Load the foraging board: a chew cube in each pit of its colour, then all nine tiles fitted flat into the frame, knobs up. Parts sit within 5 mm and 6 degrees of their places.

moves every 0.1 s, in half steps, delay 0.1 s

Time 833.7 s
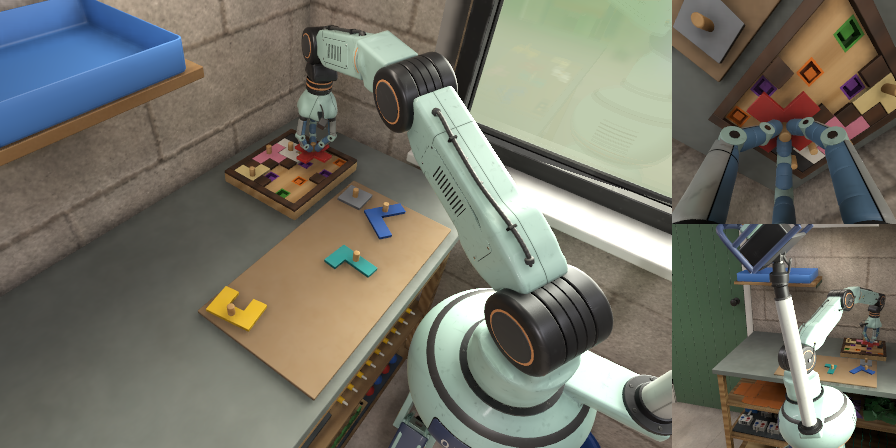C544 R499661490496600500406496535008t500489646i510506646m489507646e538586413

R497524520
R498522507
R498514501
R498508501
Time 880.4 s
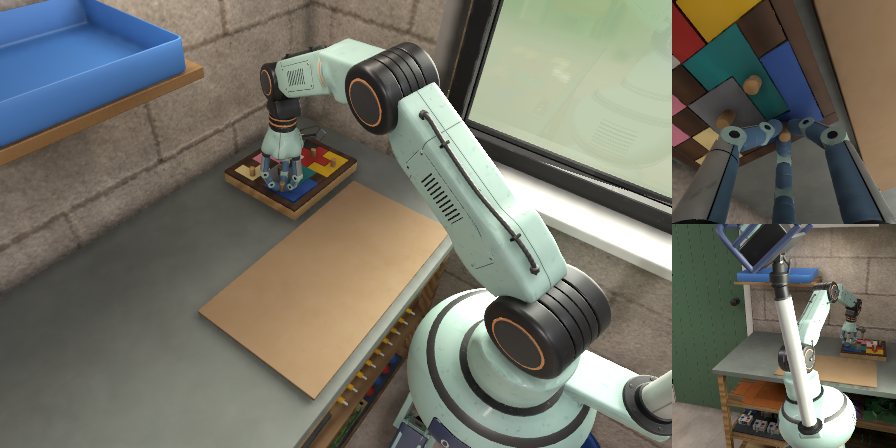C544 R482670460499600493491493401008t500489646i510506646m489506646e527576397

R502504499500500506500
R502504499
R502506499501500504500
hold
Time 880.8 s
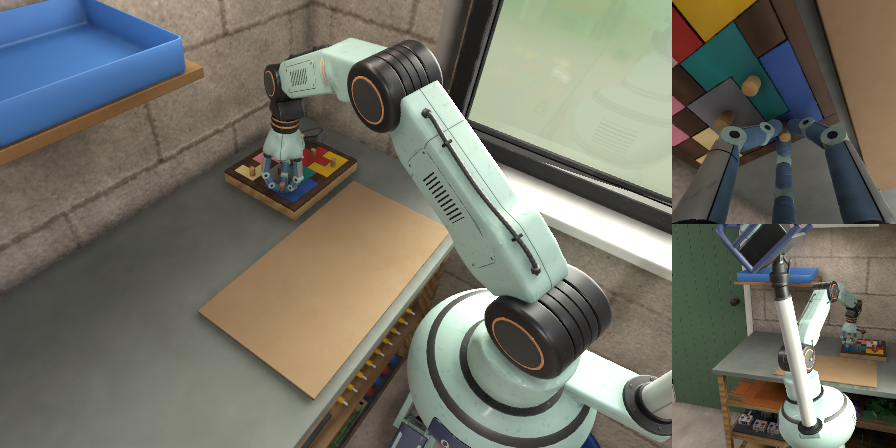C544 R482671460496600493492493401008t500489646i510506646m489506646e527575397

hold
R500498500
R500492500
R500488500
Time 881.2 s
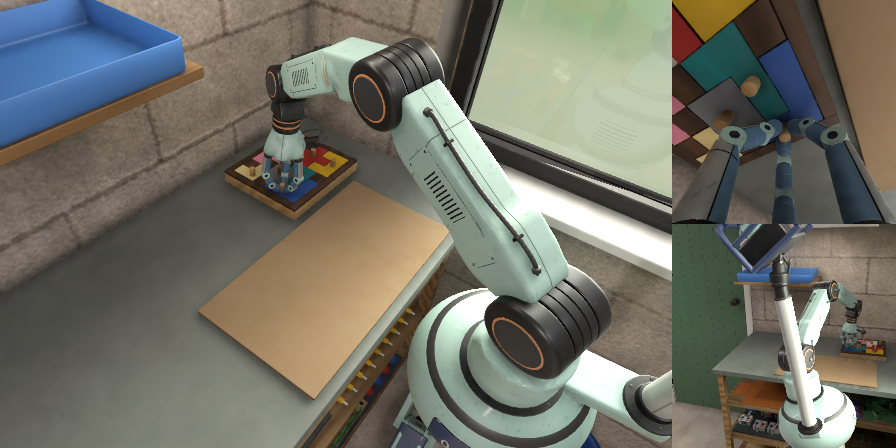C544 R482671459495600494492493401008t500489646i510506646m489506646e528574396

R500490500
R500494500
hold
R500498500
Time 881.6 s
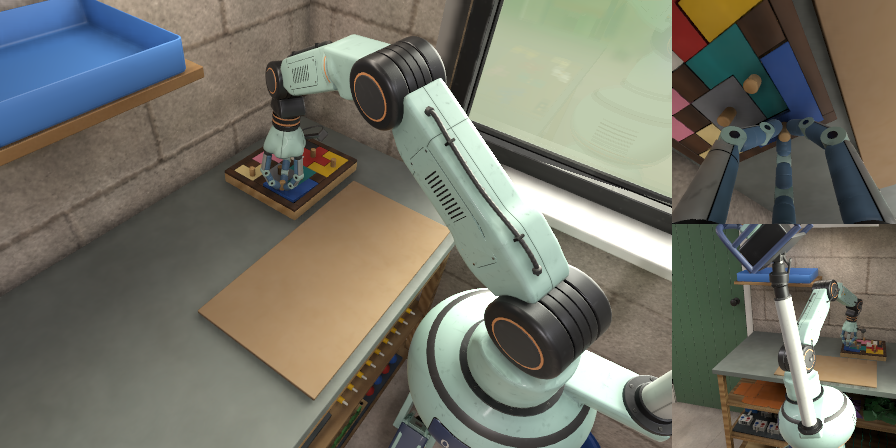C544 R482669459495600494492493401008t500489646i510506646m489506646e528573396

hold
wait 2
R500498500499500498500
R499496503499500496500
R499500503497500497500
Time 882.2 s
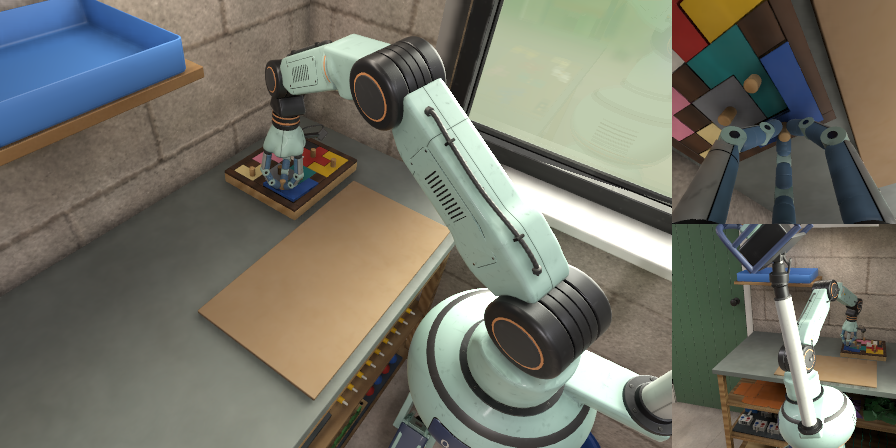C544 R482668459496600493492493401008t500489646i510506646m489506646e528573396

R500506500t500514492i480490486
R500510500499500498500
R500510500
R500508500
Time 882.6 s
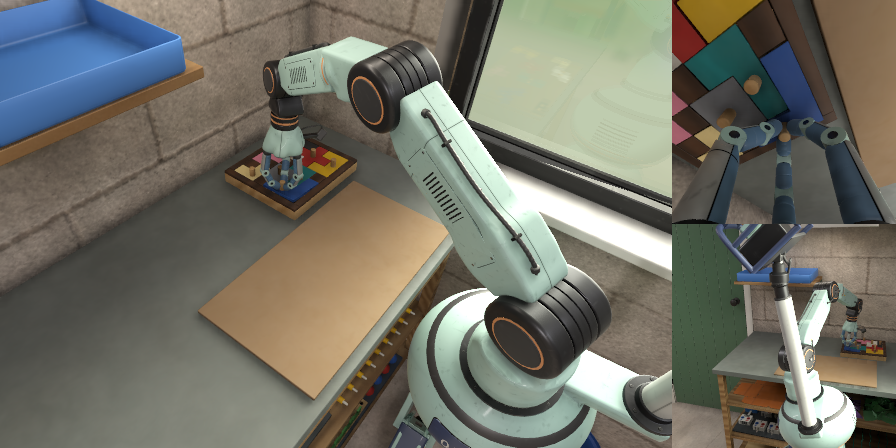C544 R482670460497600492491492401008t500489646i510506646m489506646e527575397

R500506500
hold
hold
hold
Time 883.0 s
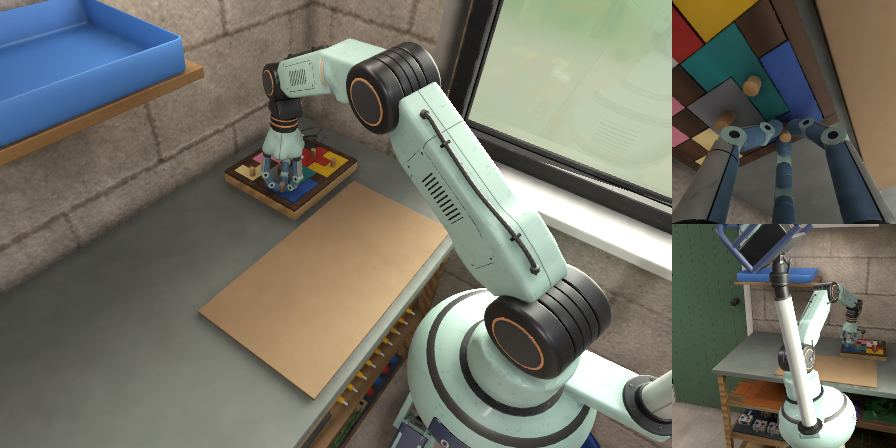C544 R482671460497600492491492401008t500489646i510507646m489506646e527576397

Rt500507496i490494494m511494494
Rt500501500i499500500m501500500
Rt500498500i502501500m498501500
Rt500496500i503502500m497502500
Rt500496499i503502499m497502499
Rt500497500
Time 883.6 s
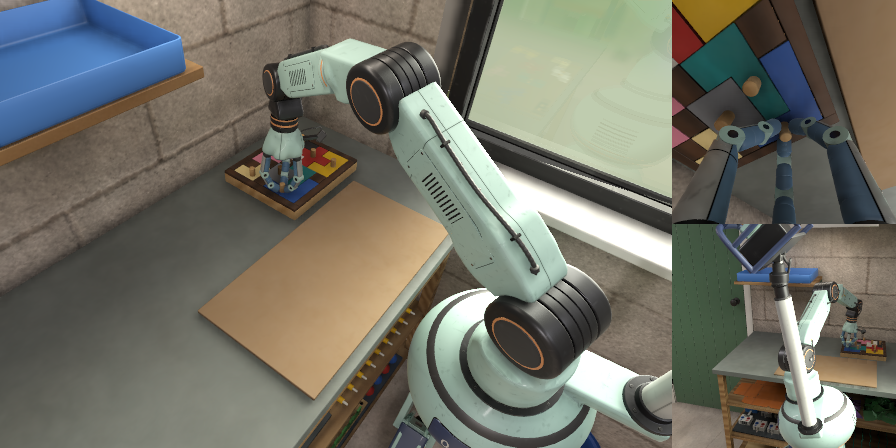C544 R482671460497600492491492401014t500486646i513508646m486508647e527576397

Rt500497500i502501500
hold
R500494500t500498501i501500501
R500482500i501500501
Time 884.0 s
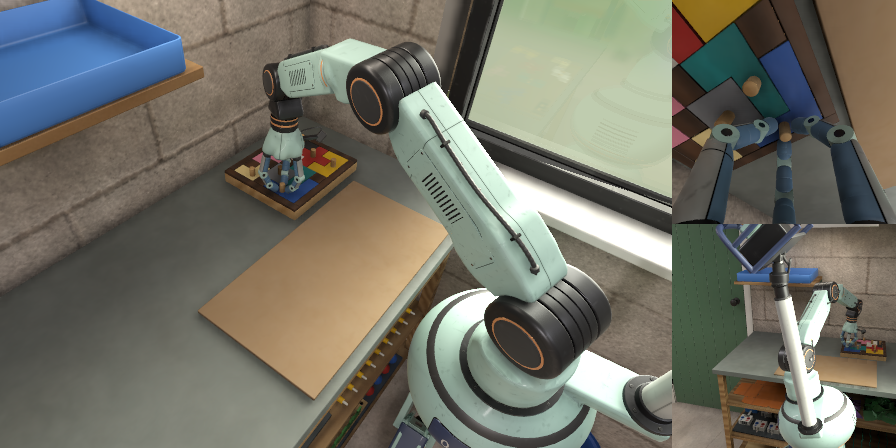C544 R482671460497600492491492401019t500483646i515510646m484509646e527576397

R496466495
R487454488502500499500
R473442474504500499500t500488500i511505500m490506500
R459432460506500498500t500476500i521511500m479512501
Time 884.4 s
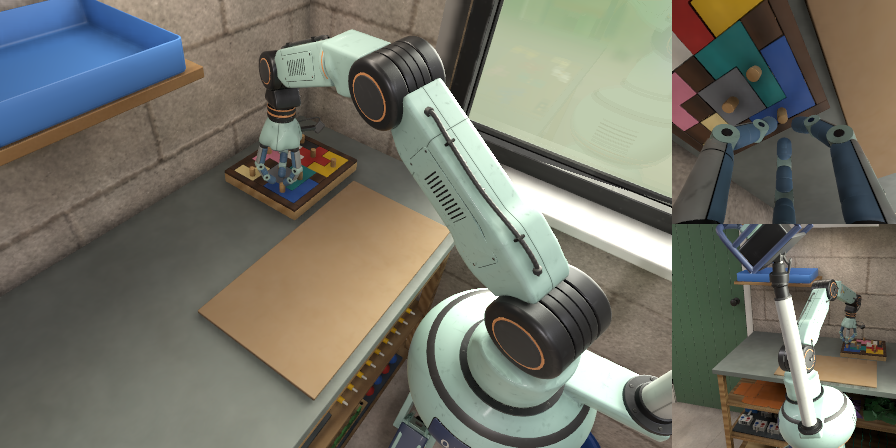C544 R480662458498600493491493401021t500482647i516510647m484509646e528573395

R451428452507500497500t500468500i530517500m470517500
R449430451507500497500t500464500i534520500m466519500
R454440458506500498500t500462499i535520499m465520499
R460450464506500500500t500470500i524514500m476514500
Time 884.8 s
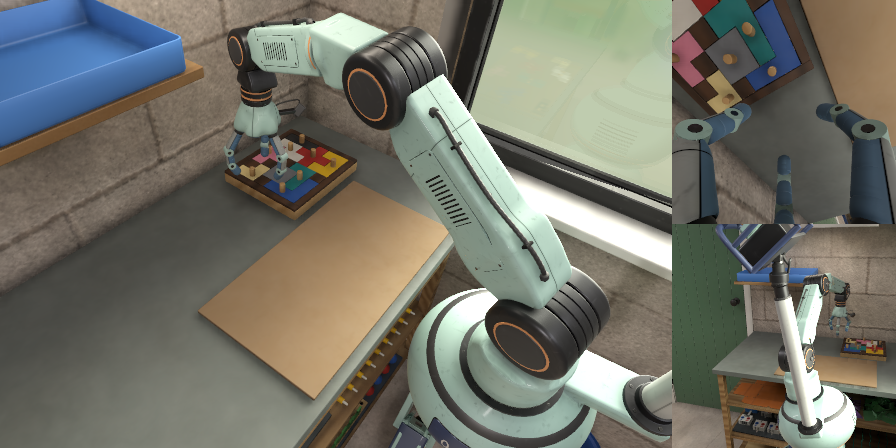C544 R468646447499600499491499400108t500438648i554531648m446531648e524566384

R472466472t500480499i517510499m483510499
R480476482502500499500t500492499i508505499m492505499
R490490491t500497499
R496498495
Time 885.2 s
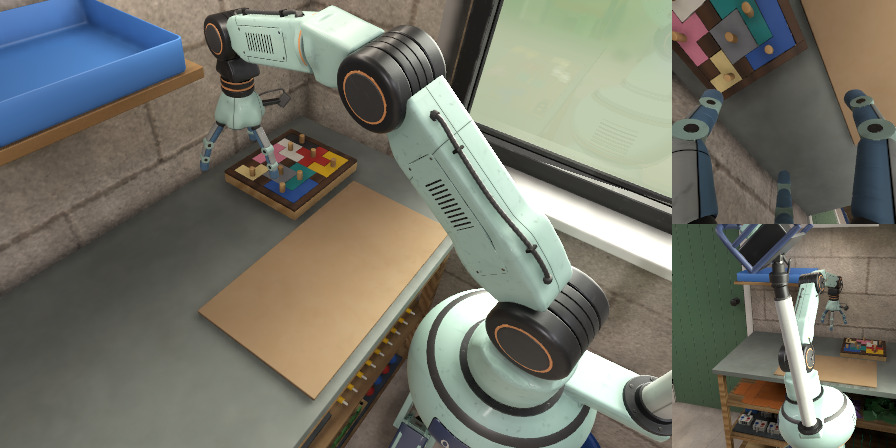C544 R464640443500600502491502400142t500419647i570541647m430541647e523564381

hold
hold
hold
hold
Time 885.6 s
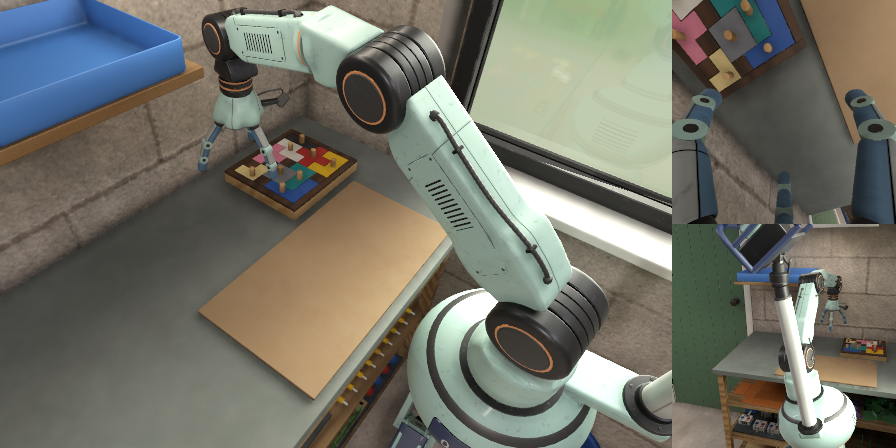C544 R463640443500600501491501400142t500418646i571541647m429541646e523564380

hold
hold
hold
hold
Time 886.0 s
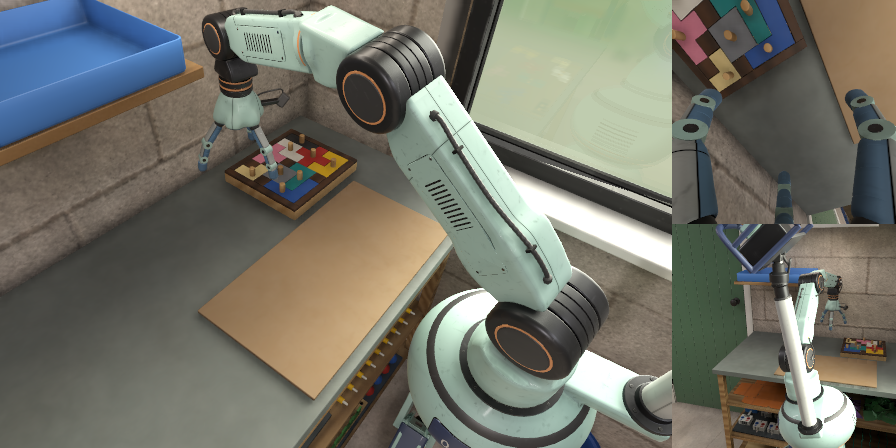C544 R463640443500600501491501400142t500418646i571541647m429541646e523564380

done
